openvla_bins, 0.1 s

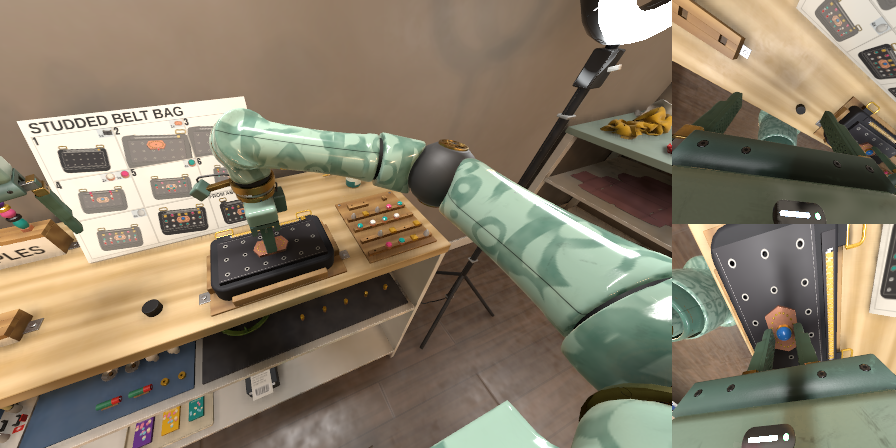R -135 33 486, -1 72 69, -37 -65 67, 27. L -455 29 345, 0 72 69, 74 -47 48, 110. Base. Camera 1282, 0 -72 -70

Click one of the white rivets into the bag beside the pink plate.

128 128 128 128 128 128 82 128 128 128 128 128 128 255 128 128 128
